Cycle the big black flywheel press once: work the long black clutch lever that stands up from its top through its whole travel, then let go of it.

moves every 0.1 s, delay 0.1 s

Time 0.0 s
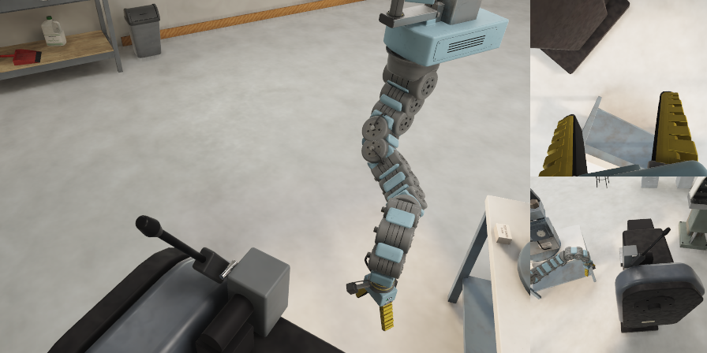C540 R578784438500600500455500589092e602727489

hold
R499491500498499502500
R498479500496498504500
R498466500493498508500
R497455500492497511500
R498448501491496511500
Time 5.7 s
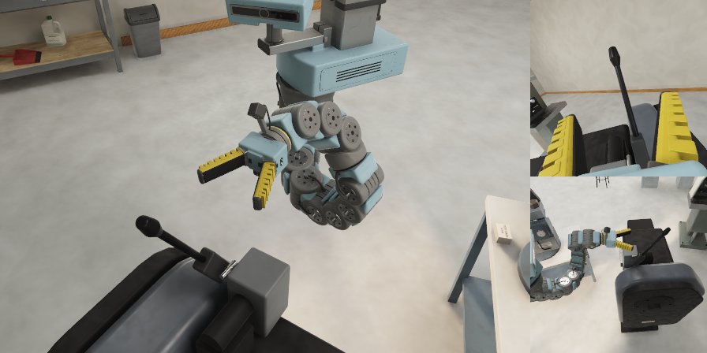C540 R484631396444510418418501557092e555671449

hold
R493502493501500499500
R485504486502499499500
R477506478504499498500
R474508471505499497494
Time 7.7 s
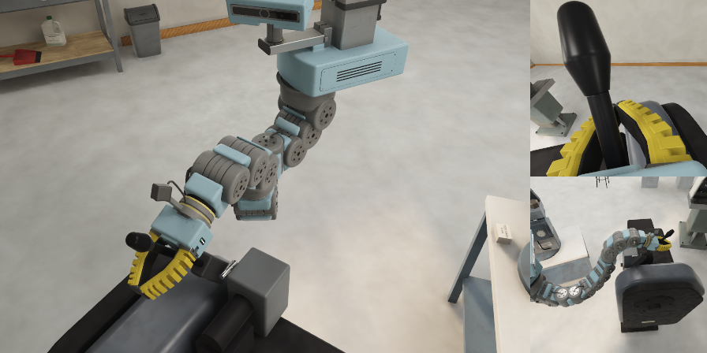C540 R452646353450538422416500554000e494670434

R490526482513500492500
R490527484512500492500
R492525486511500493500
R493522489510500493500
R495519490509500494500e494484494
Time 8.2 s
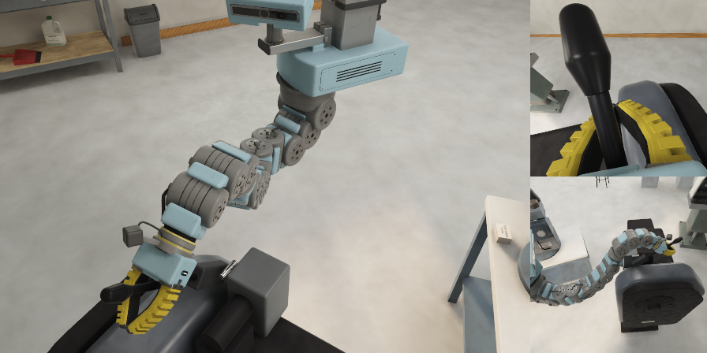C540 R448661346458561433415500553000e484658432

R496514492506500496500e498489493
R496511493504500497500e500492492
R496507494
R496507492
hold
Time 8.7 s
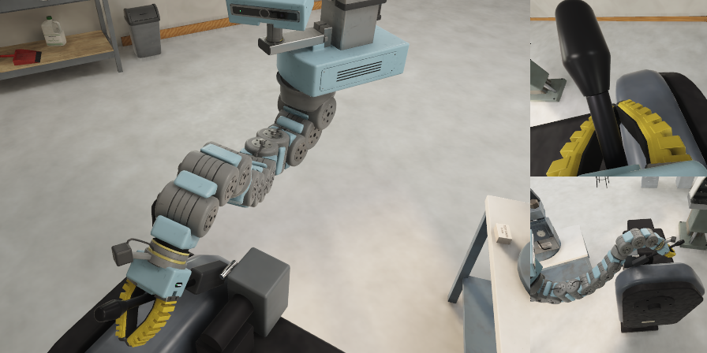C540 R447664346461567437415501553000e484656430

R495507492
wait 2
R497505495500501501540
R499502498499501502540
R502499502498500502540
R505496507497500502540
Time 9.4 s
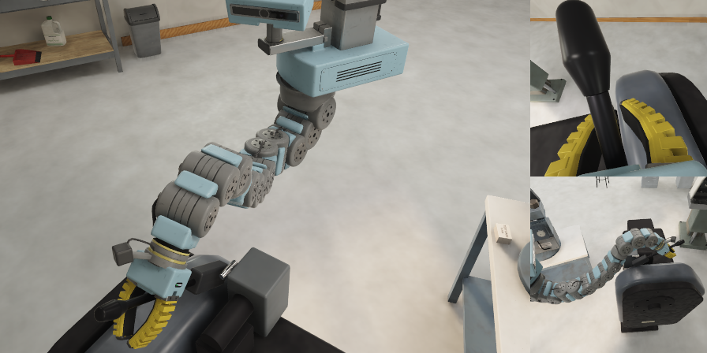C540 R447664346460566437415500553017e484657430

R508490512495500503540
R510486515494500504535
R513484520493501505500
R517478525491501506500
R520475530490500506500
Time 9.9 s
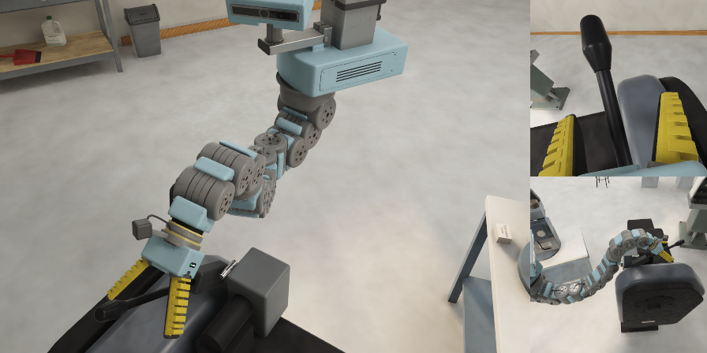C540 R453656354456555429415500553091e493668432

R521472533490500507500
R521472534489501507500
R521472534489501507500
R520474532490501507500
R518477528491501506500
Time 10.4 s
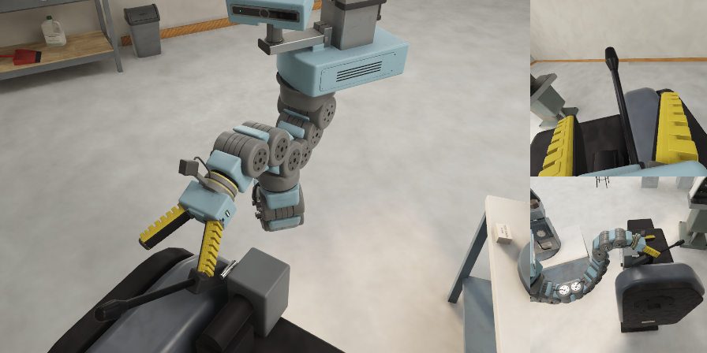C540 R464643371451536420415501552091e511673436

R514481524493501505500
R511485518494501504500
R508489513496501503500
R505494508498501502500
hold
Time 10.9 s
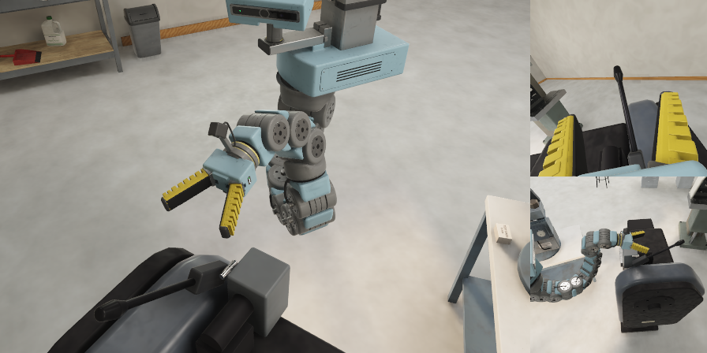C540 R471634383449521417415500553092e527672438

R501499501
hold
hold
hold
hold
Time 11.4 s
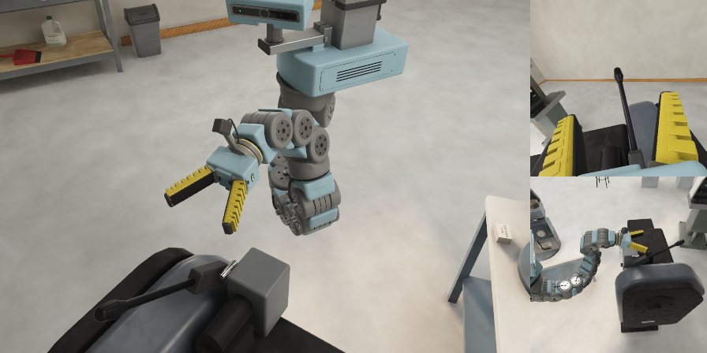C540 R471633383448520417415500553092e528672438

hold
hold
hold
hold
hold
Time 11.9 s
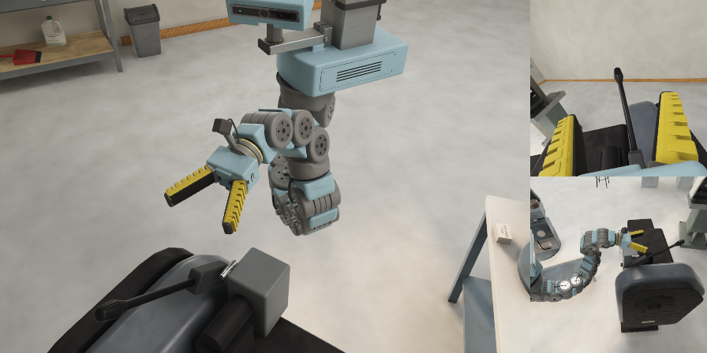C540 R471633384448520417415500553092e528672438

done
